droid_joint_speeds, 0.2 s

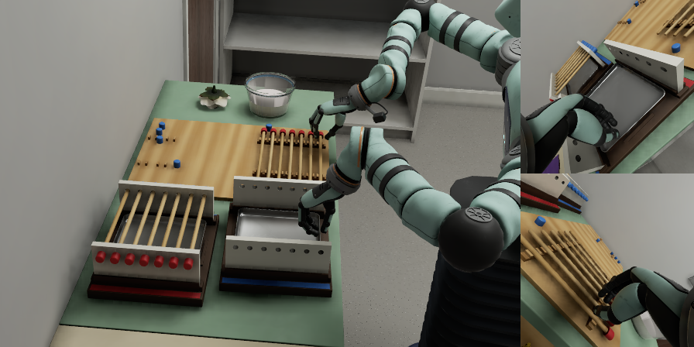R joints 94 62 -87 128 59 -86 115, 516 -117 60, 23 -3 -97, 96 18 23, 13, tips 13 27 104, 20 52 105, 6 52 105. L joints 66 89 -50 129 98 -94 101, 453 288 82, -18 -4 -98, -96 -20 18, 2, tips 13 -32 104, 20 -47 105, 5 -47 106. Torso joints 195. Base. Camera 337 1357 890, 18 -82 -54, -97 -25 4

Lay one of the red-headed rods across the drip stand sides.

[-0.16, -0.09, -0.04, -0.08, -0.22, 0.03, 0.04, 0.83, 0.000, 0.000, 0.000, 0.000, 0.000, 0.000, 0.000, 0.000, 0.000, 0.00, 0.00, 0.00, 0.00, 0.00, 0.00, 0.00, 0.97, 0.000, 0.000, 0.000, 0.000, 0.000, 0.000, 0.000, 0.000, 0.000, 0.000, 0.000, 0.000, 0.00]
